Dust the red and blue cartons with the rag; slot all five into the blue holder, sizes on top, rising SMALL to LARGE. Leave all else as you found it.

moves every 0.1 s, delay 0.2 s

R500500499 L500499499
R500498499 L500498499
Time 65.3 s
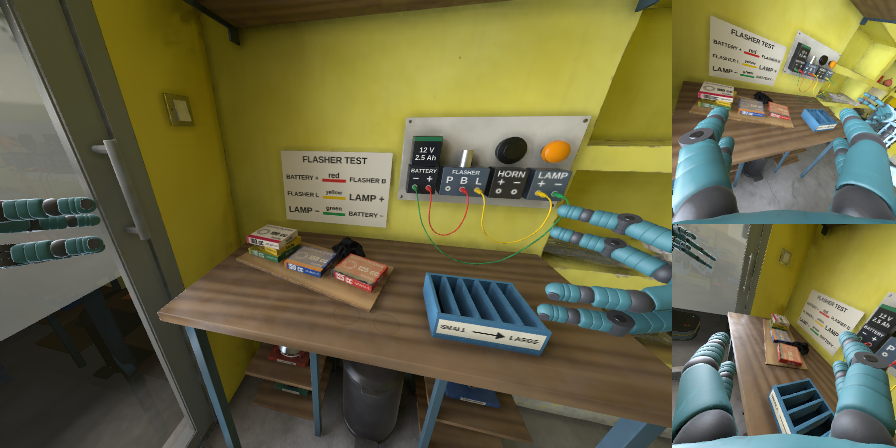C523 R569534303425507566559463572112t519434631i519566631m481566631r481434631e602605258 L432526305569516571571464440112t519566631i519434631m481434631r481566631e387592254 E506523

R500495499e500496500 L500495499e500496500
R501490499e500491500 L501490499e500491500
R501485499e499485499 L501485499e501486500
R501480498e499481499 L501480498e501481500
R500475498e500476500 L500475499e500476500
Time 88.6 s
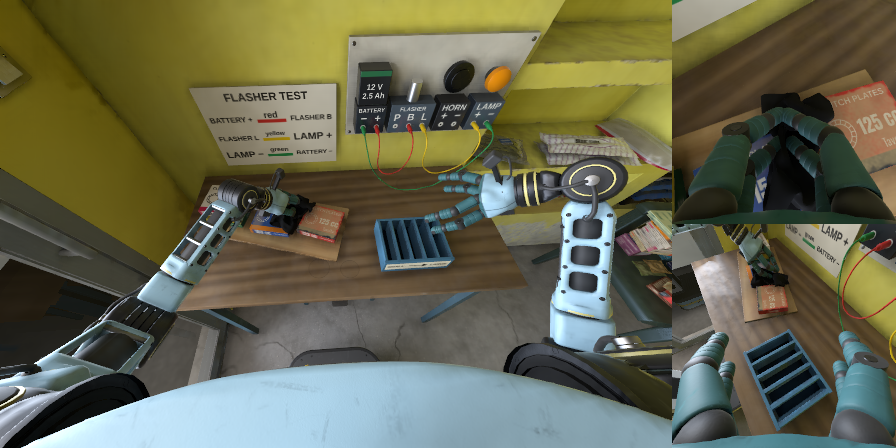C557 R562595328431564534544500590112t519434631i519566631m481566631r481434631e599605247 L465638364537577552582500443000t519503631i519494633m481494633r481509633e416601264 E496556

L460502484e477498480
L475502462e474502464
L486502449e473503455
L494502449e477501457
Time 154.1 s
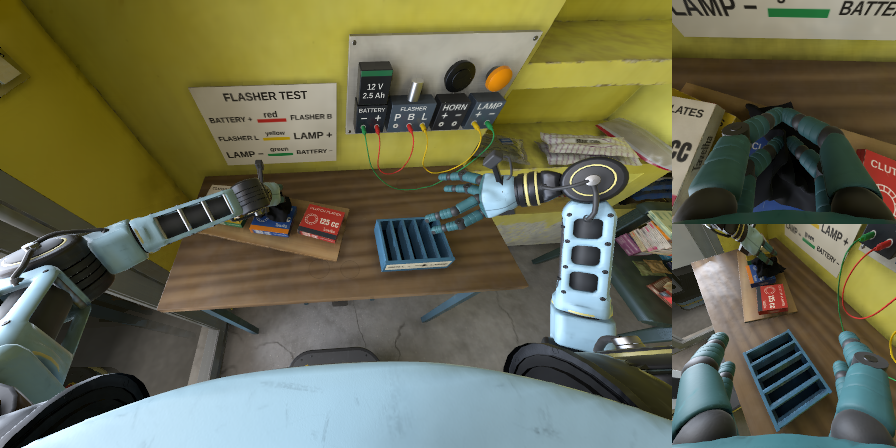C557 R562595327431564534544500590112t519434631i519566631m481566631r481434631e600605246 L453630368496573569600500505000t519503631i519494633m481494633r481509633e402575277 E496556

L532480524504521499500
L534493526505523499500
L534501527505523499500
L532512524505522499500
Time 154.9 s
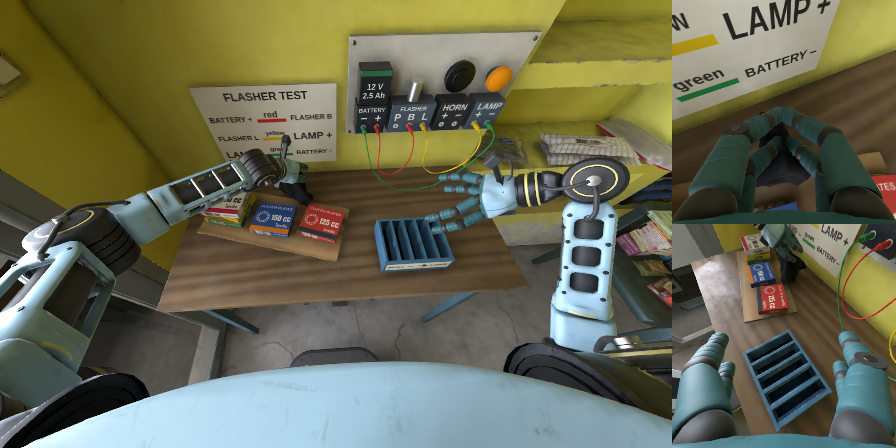C557 R562595327431564534544500590112t519434631i519566631m481566631r481434631e600605247 L475627385530567568592500460000t519503631i519494633m481494633r481509633e414573287 E496556

L500541499501501500500
L499529498
hold
hold
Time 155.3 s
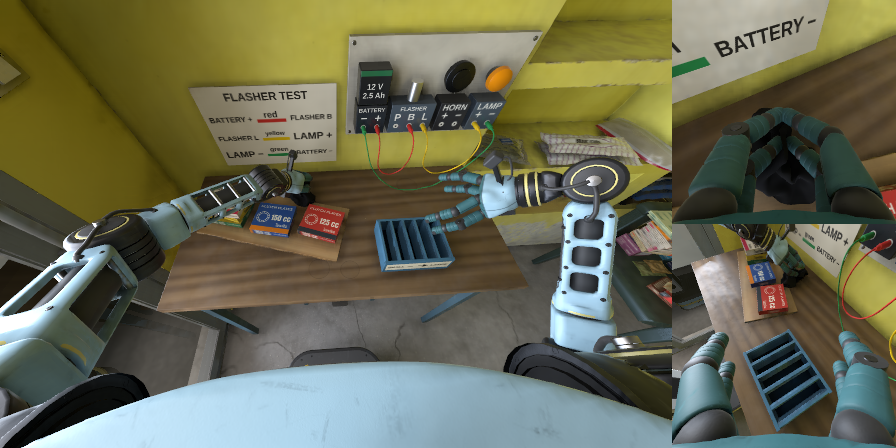C557 R562595327431564534544500590112t519434631i519566631m481566631r481434631e600605246 L476641386532566568591500458000t519503631i519494633m481494633r481509633e419578287 E496556

hold
hold
hold
hold
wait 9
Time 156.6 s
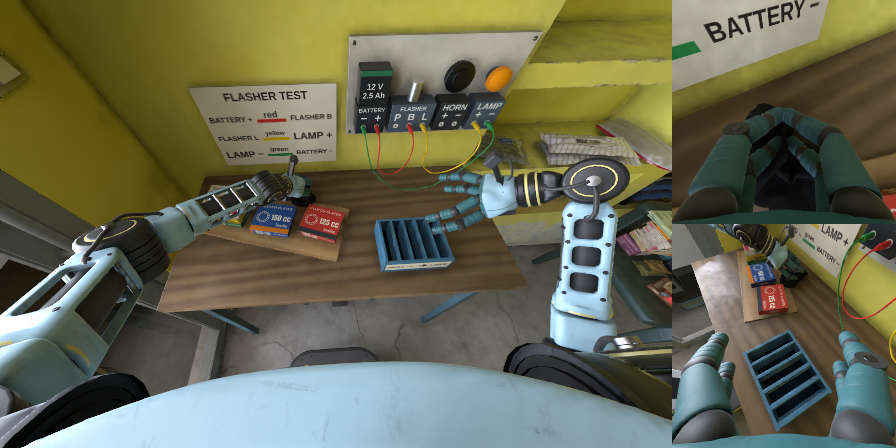C557 R562595327431564534544500590112t519434631i519566631m481566631r481434631e599605247 L476642385532566569591500458000t519503631i519494633m481494633r481509633e420579287 E496556

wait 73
Rt500506500i500494500m500494500r500506500 Lt500473482i500541466r500458467
Rt500512500i500488500m500488500r500512500 Lt500484489i500530478m500530478r500469479
Rt500512500 Lt500505498i500504494m500504494r500494494
Rt500511500i500489500m500489500r500511500 Lt500520500i500483498m500483498r500514498
Rt500511500i500489500m500489500r500511500 Lt500519501i500480500m500479499r500517499
Rt500511500i500489500m500489500r500511500 Lt500516501i500481501m500478500r500519500
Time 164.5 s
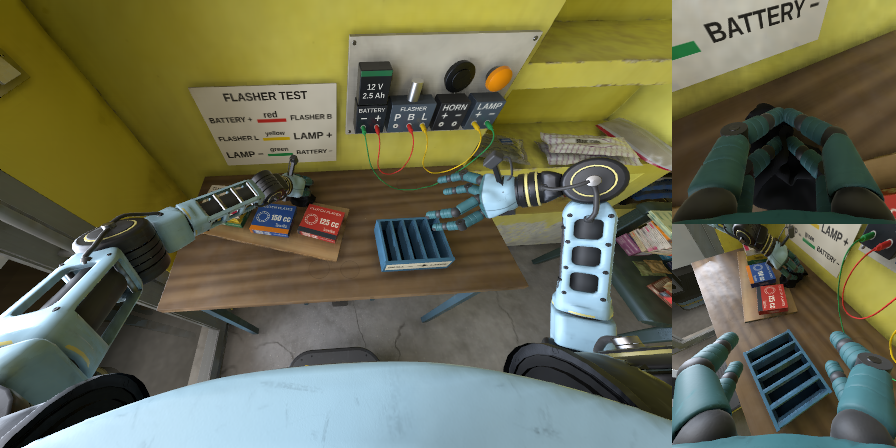C557 R562595327431564534544500590091t519447631i519554631m481554631r481446631e599605247 L476642385532566569591500458000t519509630i519493630m481492630r481510630e420579287 E496556

Rt500511500i500489500m500489500r500511500 Lm500489500r500510500
Rt500511500i500489500m500489500r500511500 Lm500497500r500503500
Rt500511500i500489500m500489500r500511500
Rt500510500i500489500m500489500r500511500
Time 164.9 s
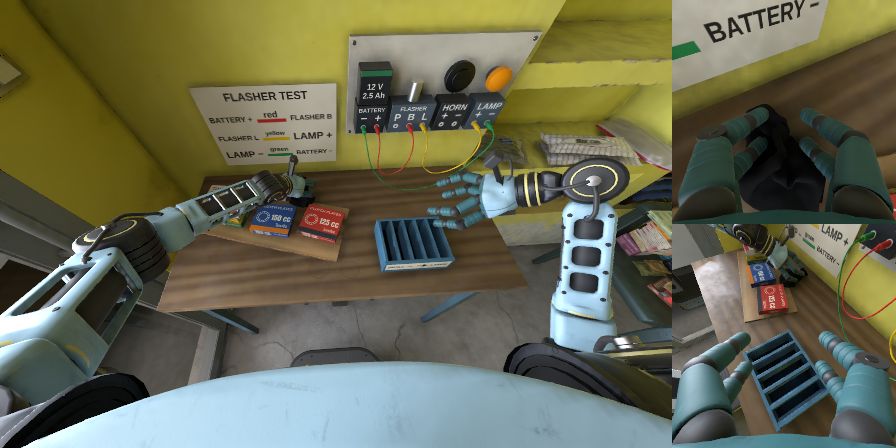C557 R562595327431564534544500590065t519461631i519542632m481542632r481458632e599605247 L476642385532566569591500458034t519525631i519475631m481473631r481527631e420579287 E496556

Rt500505500i500490500m500490500r500510500
Rt500504499i500495499m500495499r500505499
Rt500504499i500496499m500496499r500504499
Rt500509498i500489497m500489497r500511497
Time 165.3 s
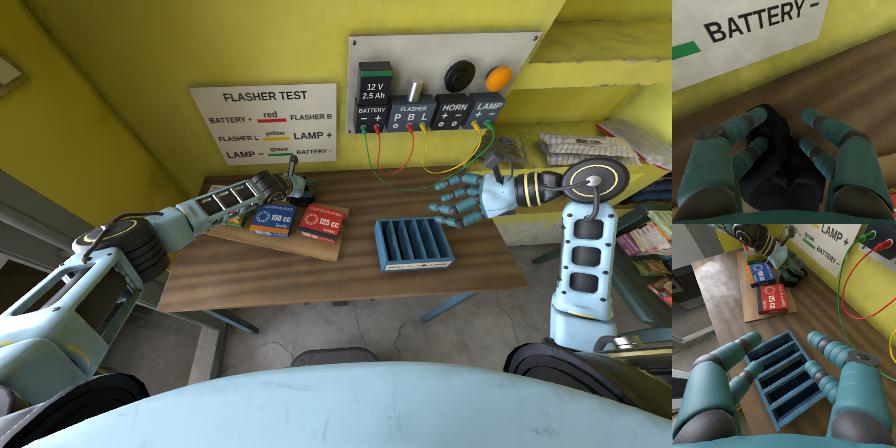C557 R562595327431564534544500590044t519470631i519530631m481530631r481470631e599605247 L476642385532566569591500458035t519525631i519475631m481474631r481526631e420579287 E496556

Rt500500501i500499500m500499500r500501500
Rt500498501
Rt500496501 L499497498t500503500i500497500m500498500r500502500
L497487492
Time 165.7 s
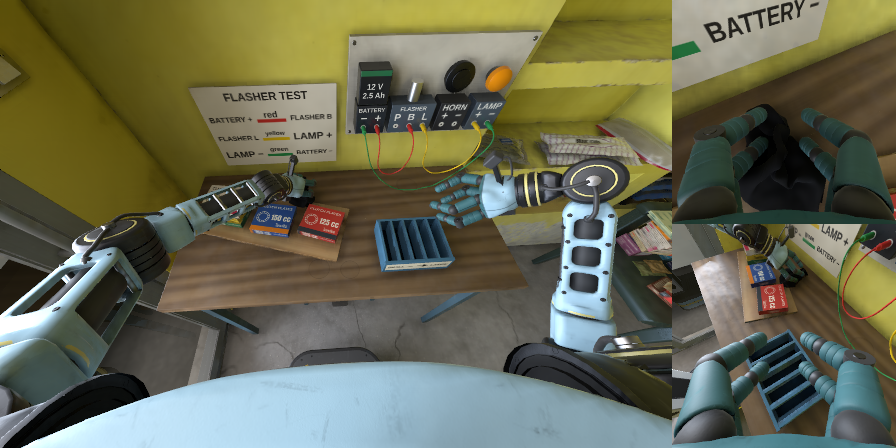C557 R562595327431564534544500590037t519473631i519527630m481527630r481473630e599605247 L476642385532566569591500458035t519525631i519475631m481474631r481526631e420579287 E496556

L494476486t500505500i500495500m500495500r500505500
L491465481i500496500
L490459479t500504500i500495500m500495500r500505500e469482491
L492460484
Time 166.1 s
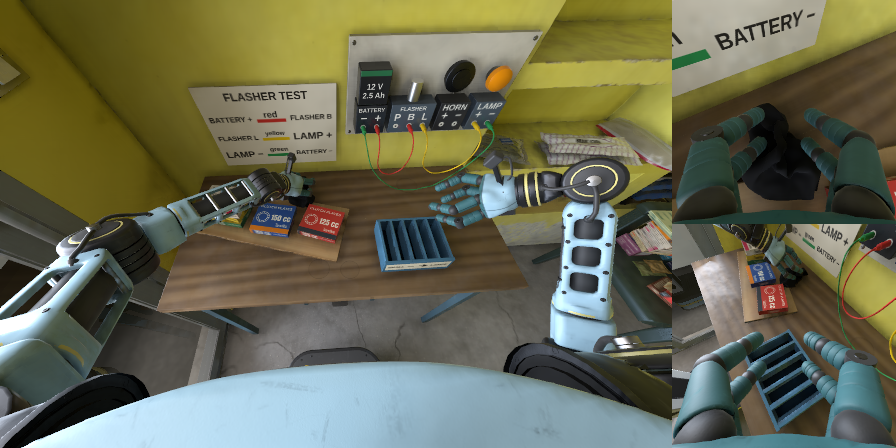C557 R562595327431564534544500590041t519471631i519529631m481529631r481471631e599605246 L474635382531566569591501458043t519530631i519471631m481471631r481529631e413577285 E496556

L494464490t500505500i500495500m500494500r500506500
L491469493497499500500i500496500
L485471494494498501500t500506500i500495500m500494500r500506500
L473478492488496503500t500506500i500493500m500493500r500506500
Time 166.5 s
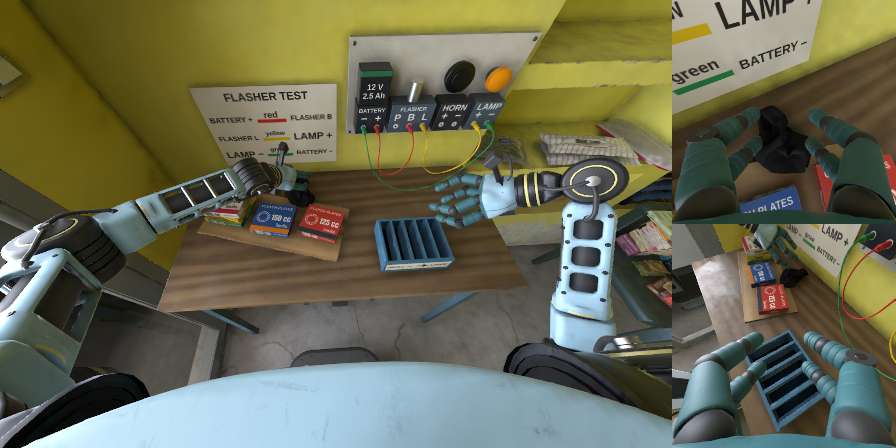C557 R562595327431564534544500590041t519471631i519529631m481529631r481471631e599605247 L471623378531566568591500458053t519534631i519466631m481466631r481535631e406571283 E496556

L461486489483494505500t500505500r500505500
L453492487480493505500t500508500i500491500m500492500r500508500
L450495486479493506500t500505500i500495500m500495500r500505500
L449496486479492506500t500509500i500490500m500490500r500510500
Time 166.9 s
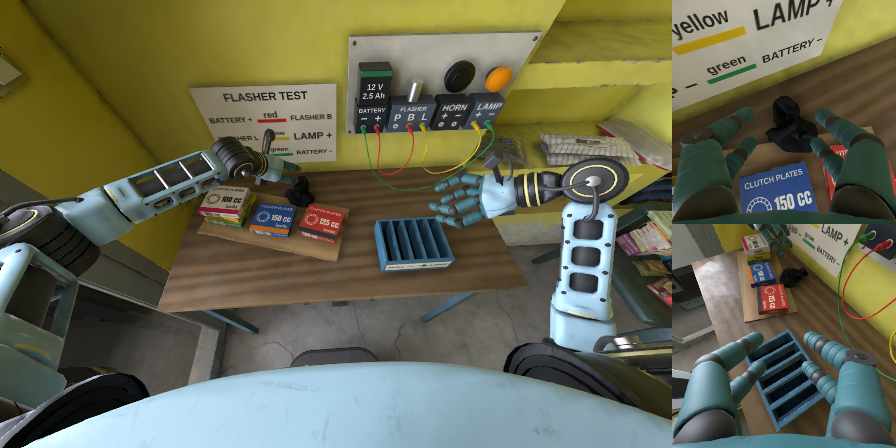C557 R562595327431564534544500590041t519471631i519529631m481529631r481471631e599605247 L460617374524578558593498464066t519541631i519459631m481459631r481541631e401564282 E496556

L450496486478492506500t500505500i500495500m500495500r500505500
L450496486478492506500t500510500i500489500m500489500r500511500
L450496486478492506500t500505500i500495500m500495500r500505500
L449496486478492506500t500511500i500489500m500489500r500512500
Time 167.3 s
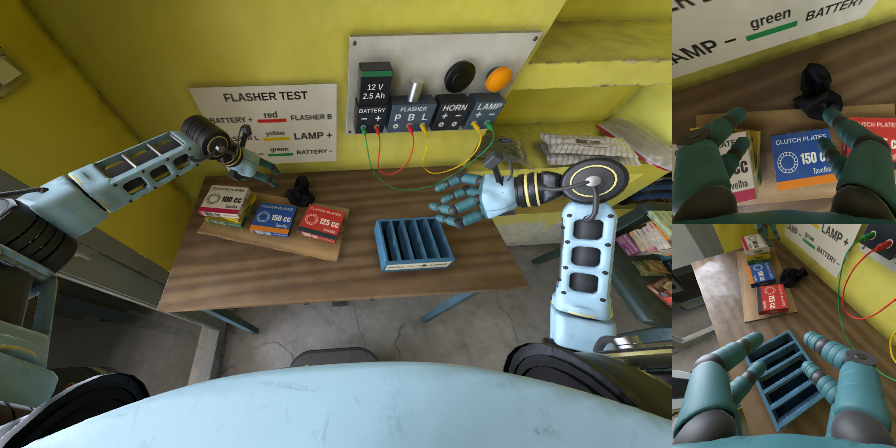C557 R562595327431564534544500590041t519471631i519529631m481529631r481471631e600605247 L440616369513593536597497475087t519552631i519449631m481449631r481551631e399560281 E496556

L449496487478492506500t500505500i500494500m500494500r500506500
L449497486478492506500t500511500i500488500m500488500r500512500
L452500487479492506500t500505500i500494500m500494500r500506500
L464510489484494505500t500506500i500493500m500493500r500507500
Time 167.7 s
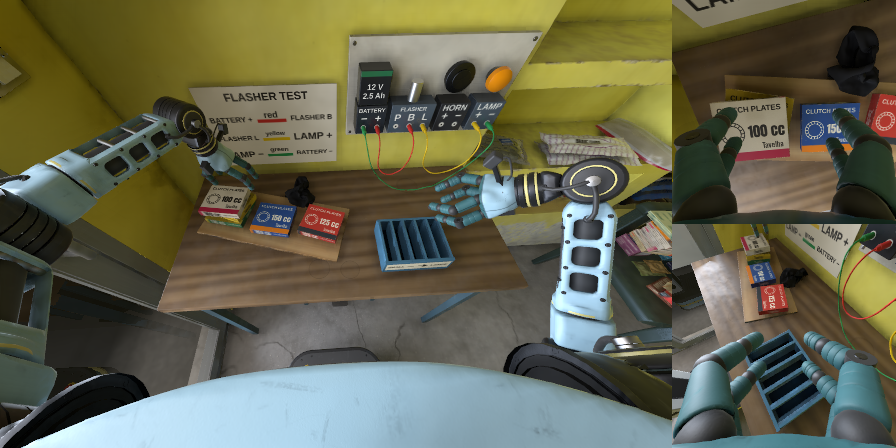C557 R562595327431564534544500590041t519471631i519529631m481529631r481471631e600605246 L422616364504599512599498485107t519562631i519439631m481439631r481561631e400557283 E496556

L478519493490496504500
L490518496
hold
hold
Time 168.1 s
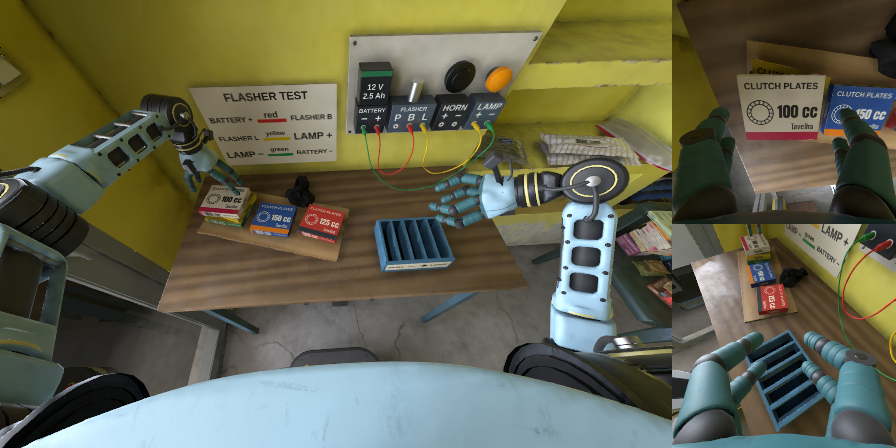C557 R562595327431564534544500590041t519471631i519529631m481529631r481471631e600605246 L415620362501600500599499490112t519566631i519434631m481434631r481566631e404557286 E496556

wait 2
Lt500502499i500498499m500498499r500501499
Lt500509496i500491496m500491496r500509496
Lt500519489i500481489m500481489r500519489
Lt500524484i500476484m500476484r500525484
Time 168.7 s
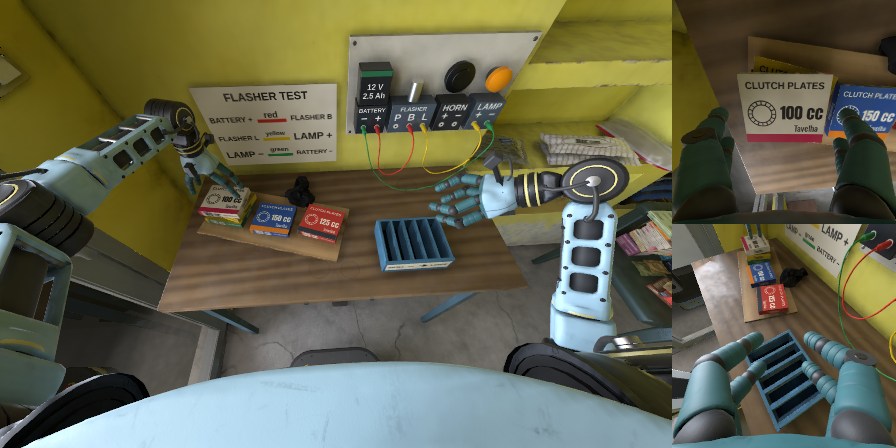C557 R562595327431564534544500590041t519471631i519529631m481529631r481471631e600605246 L415621362500600500599500490112t519568630i519432631m481432630r481568630e405558286 E496556

Lt500520486i500479485m500479485r500521485
hold
hold
Lt500501499
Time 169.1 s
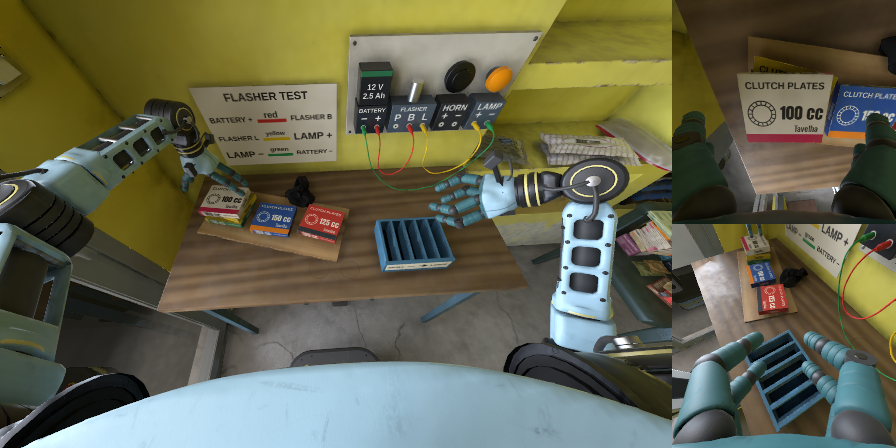C557 R562595327431564534544500590041t519471631i519529631m481529631r481471631e600605246 L415621362500600500599500490112t519593614i519408615m481408615r481592615e405558286 E496556

hold
L500501498t500498501i500503502m500503502r500498502
L500504499t500492507i500513510m500513510r500487510
L500507499t500495504i500505504m500505504r500495504
L501508499t500496503m500504503
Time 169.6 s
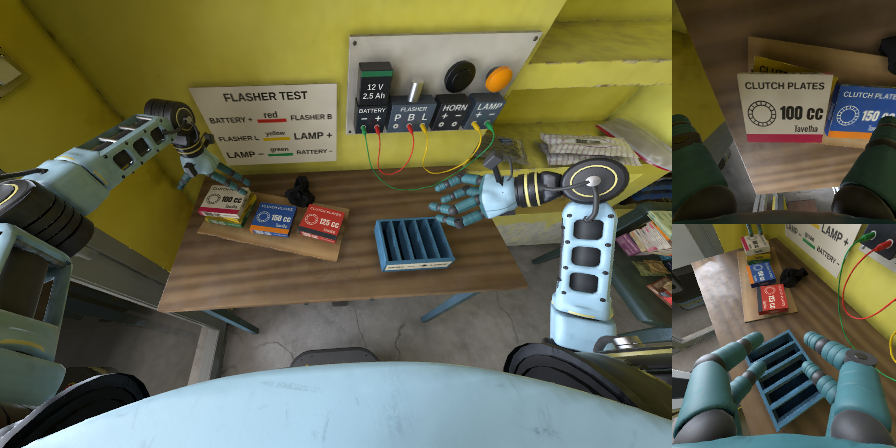C557 R562595327431564534544500590041t519471631i519529631m481529631r481471631e600605246 L415622362500600500599500490112t519593614i519407614m481407614r481593614e405558286 E496556

L501509499t500492504i500501500m500502500r500499500
L500509499t500498501r500498501
L500511499t500491505i500510505m500509505r500490506
L500515499t500496501i500509505m500505502
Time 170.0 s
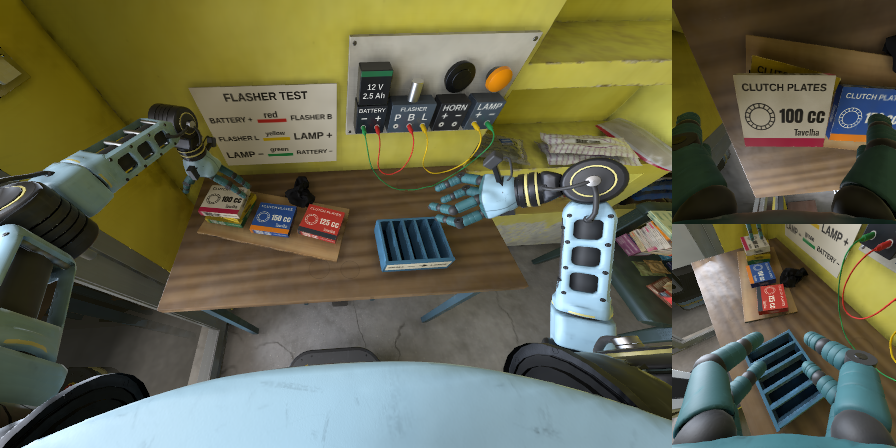C557 R562595327431564534544500590041t519471631i519529631m481529631r481471631e600605246 L415625362500600500599500490112t519585620i519413619m481414619r481587619e405559286 E496556

L501520499t500497501i500504501m500505503r500497501
L500524499t500497502i500503502m500504503r500499500
L500521499t500498501i500505502m500504502r500494503
L500513498t500492504i500514507m500512506r500483508
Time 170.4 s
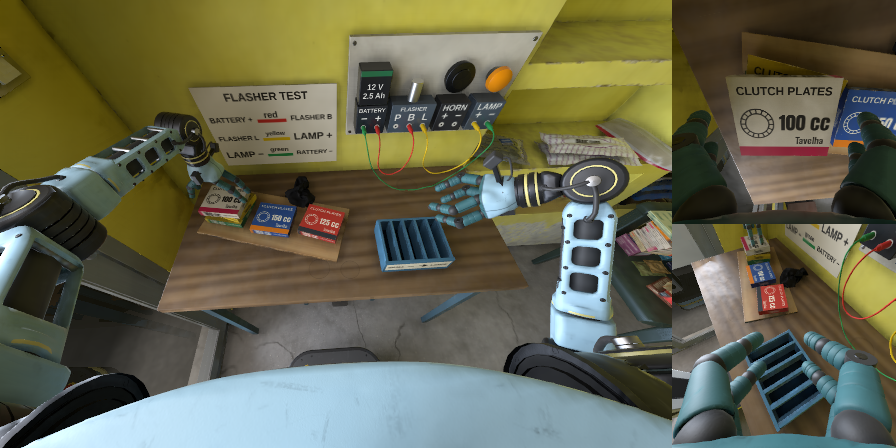C557 R562595327431564534544500590041t519471631i519529631m481529631r481471631e600605246 L415631362500600500599500490112t519580622i519420622m481420622r481580623e407562287 E496556

Lt500497501i500504502m500505502r500494503
Lt500493504i500511505m500513506r500489505
Lt500500501i500494498m500500501r500505498
Lt500500501m500496499
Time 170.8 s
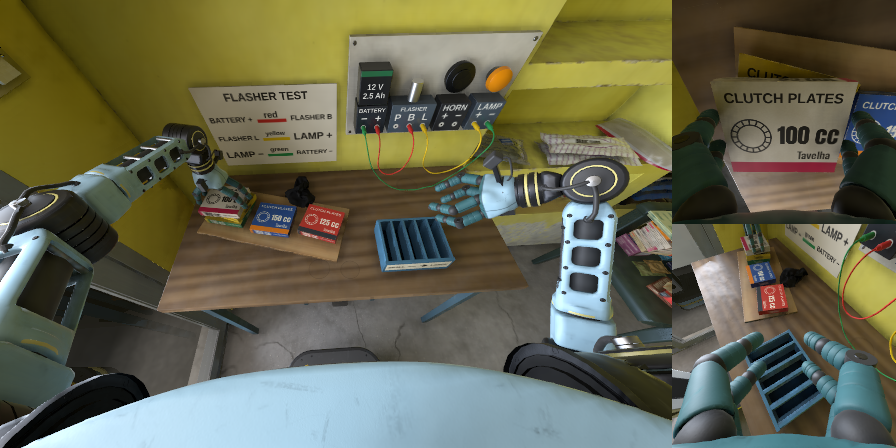C557 R562595327431564534544500590041t519471631i519529631m481529631r481471631e600605246 L415635362500600500599500490112t519574625i519428626m481428626r481572627e408563287 E496556

Lt500499501m500493497
Lt500497502i500497498
Lt500497502
L500499499t500500501
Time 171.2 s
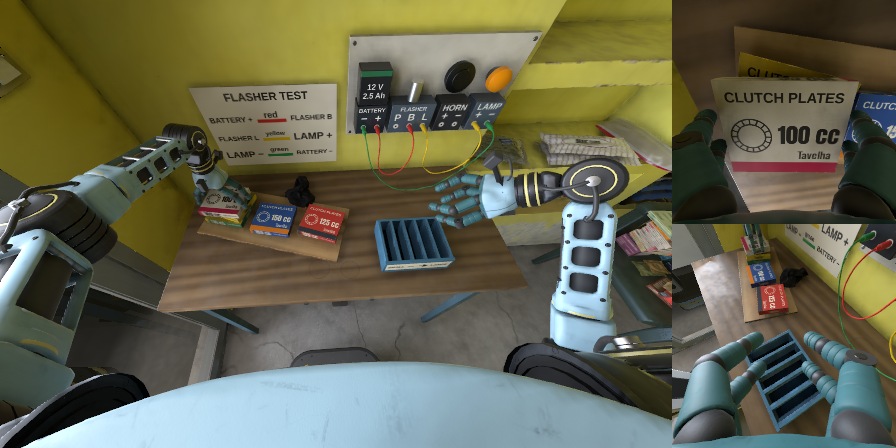C557 R562595327431564534544500590041t519471631i519529631m481529631r481471631e600605246 L415635362500600500599500490112t519572627i519423625m481424625r481576625e408563287 E496556

Lt500491503i500519508m500518507r500483507
Lt500479506i500537511m500537510r500464510
Lt500469506i500551508m500551508r500450507
L500500499500499500500t500471505
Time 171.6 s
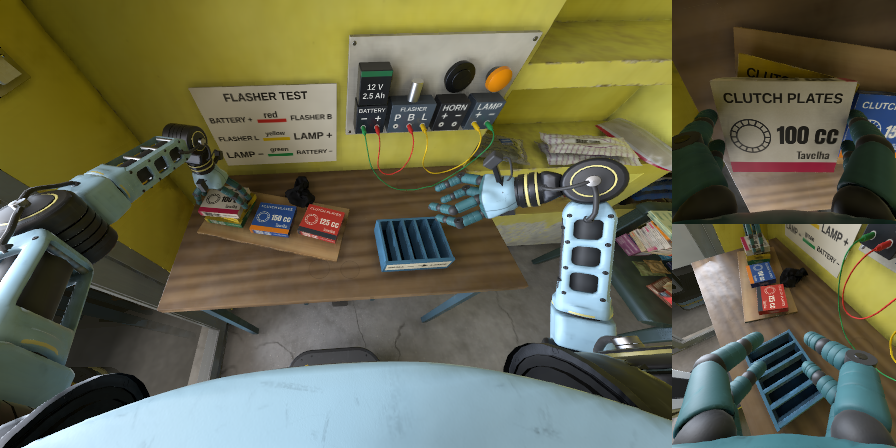C557 R562595327431564534544500590041t519471631i519529631m481529631r481471631e600605247 L415635362500600500599500490112t519568629i519430628m481430628r481569629e408563287 E496556

Li500546505
hold
Lm500546505
hold
hold
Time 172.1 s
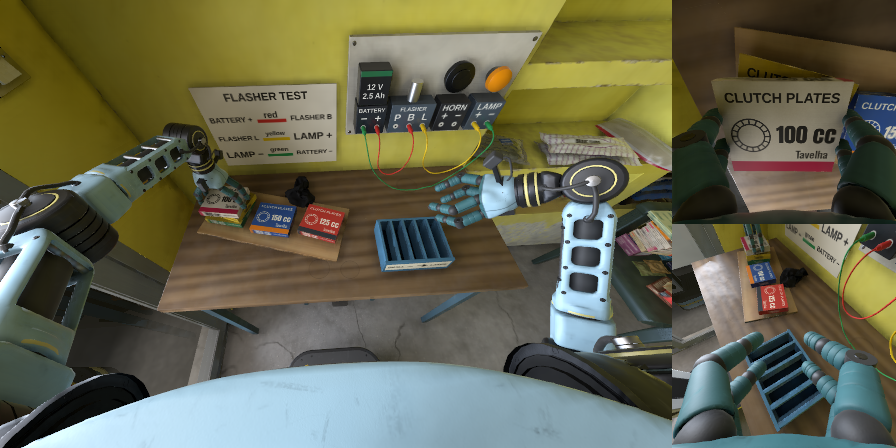C557 R562595327431564534544500590041t519471631i519529631m481529631r481471631e600605247 L415635362499600500600501490112t519566629i519431628m481431629r481566629e408563287 E496556

R494498500498502501500 L499486499
R489496502496504502500 L501470498501501499500
R486494503495505503500 L508457497503505499500
R485494503494505504500 L517454494506509498500
R485493503493505504500 L527462492509514498500
R483493504493506504500 L534474491511517497500
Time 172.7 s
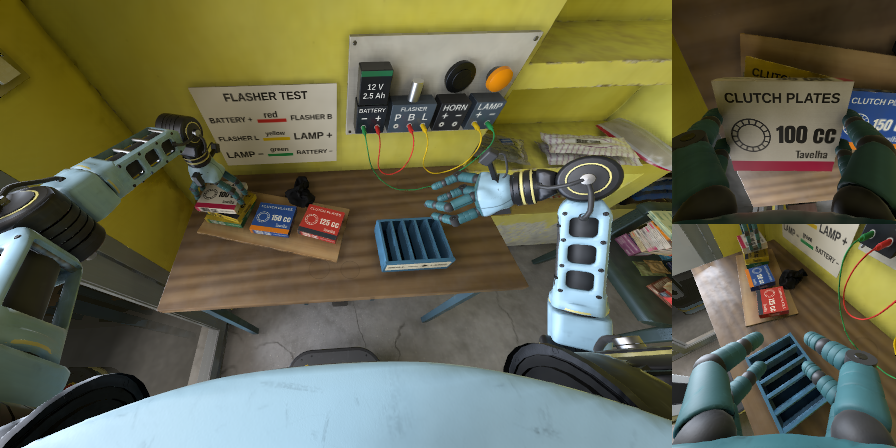C557 R558594328431564534548505588041t519471631i519529631m481529631r481471631e599605248 L417625361500600502599500487112t519566629i519431628m481431629r481566629e403559284 E496556

R482493505493506504500 L537483491512519497500
R482493505493506504500e492502514 L538487491513520496500
R482493505493506504500 L538488491513520496500
R482493504492507504500 L538488491513520496500
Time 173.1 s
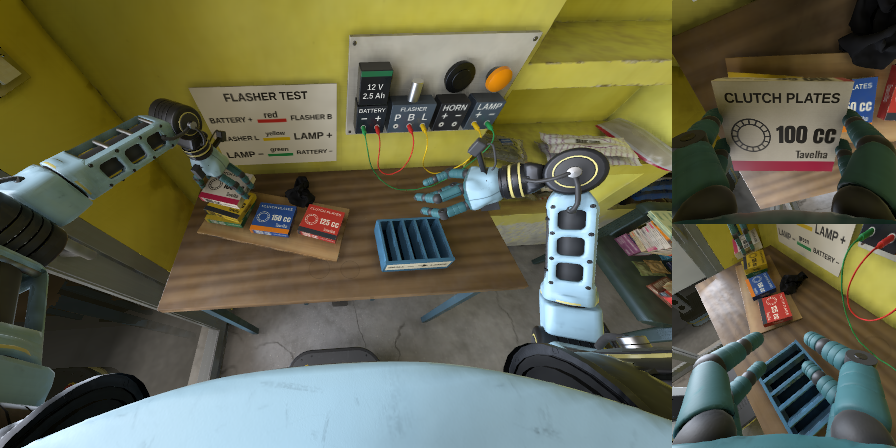C557 R552592330430564533554516583041t519471631i519529631m481529631r481471631e598604253 L430616359505598517594501465112t519566629i519431628m481431629r481566629e397557279 E496556

R482493504492507504500 L539488491513521497500t500473505m500545505r500458504
R482493505493506505500 L539488491513521497500e494498494
R482493505493506505500 L538488491513521496500
R482493505493506504500 L538488491512520496500
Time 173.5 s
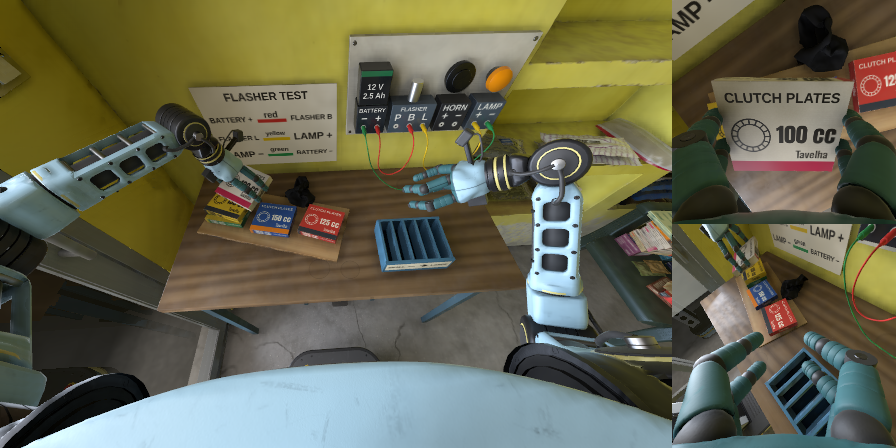C557 R546590332430564532559526577041t519471631i519529631m481529631r481471631e595605258 L441612357513595529584505446112t519566629i519431628m481431629r481566629e394557276 E496556

R482493504493507504500 L538488491512520496500
R481493504493506504500 L538489491513520496500
R482493504493506504500 L538489491513520496500
R482493505493506504500 L538489491513520496500
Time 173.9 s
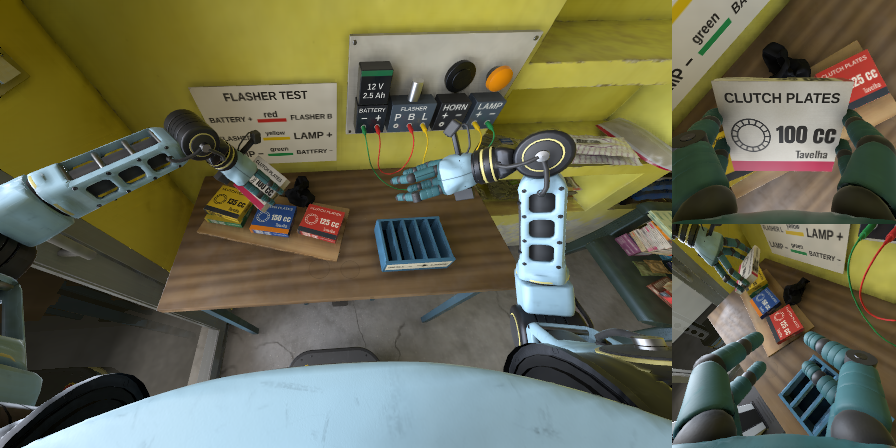C557 R539587334429563532563536569041t519471631i519529631m481529631r481471631e593604263 L457608355526588539567512427112t519566629i519431628m481431629r481566629e392557275 E496556

R482493505492507505500 L538488492513520497500
R482493505492507505500e486500513 L537488492514520497500
R482493504493506504500e485500513 L537488492514520496500
R482493504493506504500 L538489492513521496500t500472505i500545505r500459504
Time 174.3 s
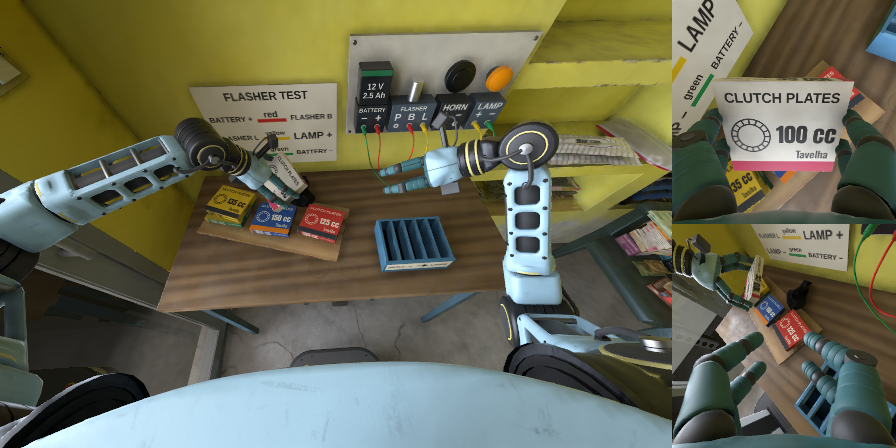C557 R532585336428563531566546560041t519471631i519529631m481529631r481471631e589604267 L470604352539581544548523415112t519566629i519431628m481431629r481566629e393558275 E496556

R482493504493506504500 L538489492513521496500
R482493504493506504500 L538489492513520497500
R484493504493506504500 L537488492513520497500
R485494503494505504500 L537489492513520497500
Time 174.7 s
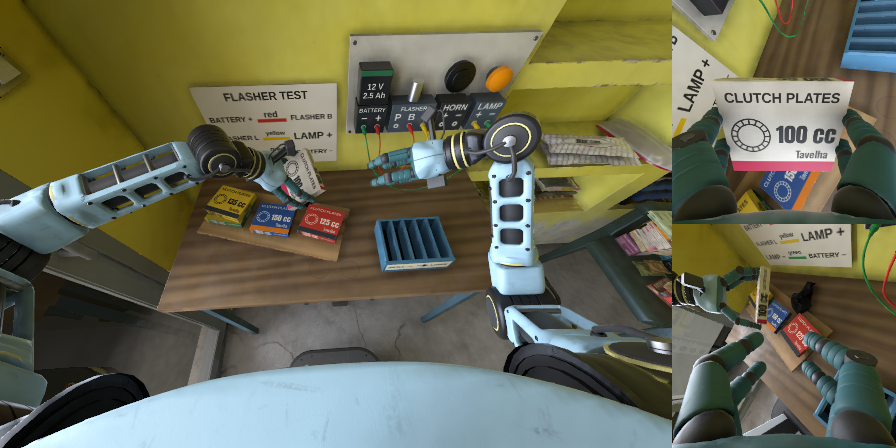C557 R526583338428562530568554550041t519471631i519529631m481529631r481471631e585603272 L484600350554572545528535411112t519566629i519431628m481431629r481566629e395560277 E496556

R486494503495505503500 L534490493512518496500
R487495502495505503500 L530491494511516497500
R491496501 L520493495507511498500
hold
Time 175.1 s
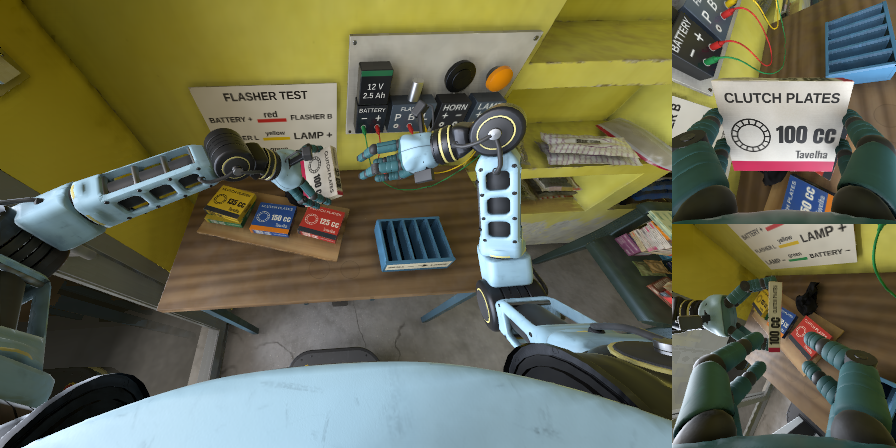C557 R521581340427561530568560542041t519471631i519529631m481529631r481471631e581603275 L496597348566563541509547412112t519566629i519431628m481431629r481566629e398562279 E496556

hold
R500499499
hold
hold
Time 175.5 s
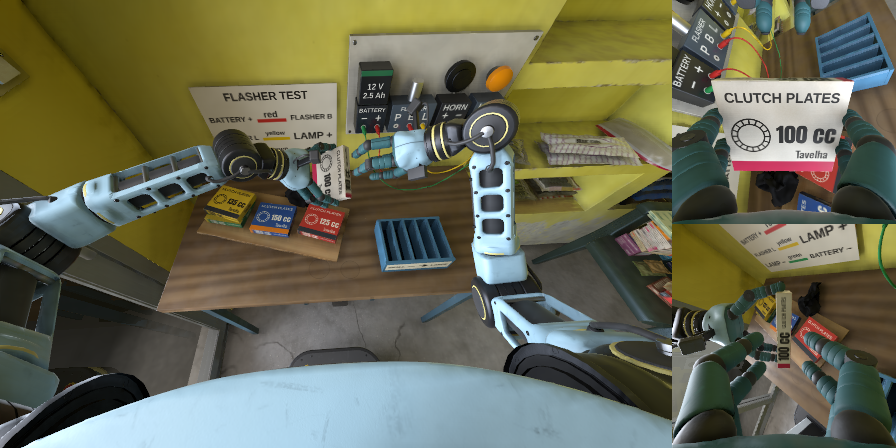C557 R520580340427561531568561540041t519471631i519529631m481529631r481471631e581602275 L498596347568562540505550414112t519566629i519431628m481431629r481566629e399562280 E496556

R494505502t500503499i500496499m500496499r500504499
R488511505t500507498i500489498m500489498r500511498
R483516507499500501500t500504499i500494499m500494499r500506499 Lt500471505i500544505r500460504
R481517508t500511498i500484496m500484496r500516496e487504499
R481516507t500501500i500498500m500498500r500502500
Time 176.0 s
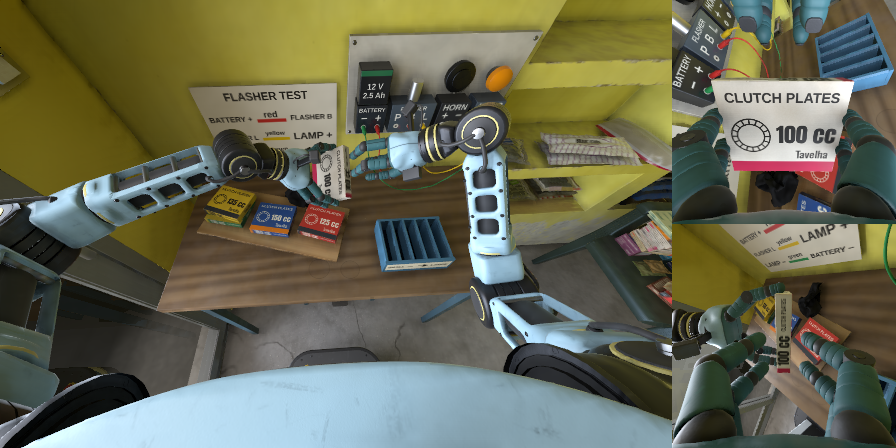C557 R516583342427561530568561540029t519476630i519522630m481522630r481478630e579603275 L498596347568562540505550414112t519566629i519431628m481431629r481566629e399562280 E496556

R483514506t500508499i500487497m500487497r500513497
R489510503t500496502i500507503m500507503r500493503
Rr500492503
Rt500501500i500498500m500499500r500500501
